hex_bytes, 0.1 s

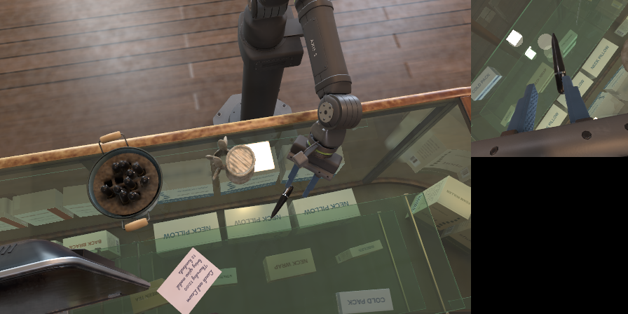R 166 911 280, -28 84 -47, -86 0 50, 36. Camera 961, 1 93 36, 100 -2 0

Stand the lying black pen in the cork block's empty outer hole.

7D28347F37E9803833AC7
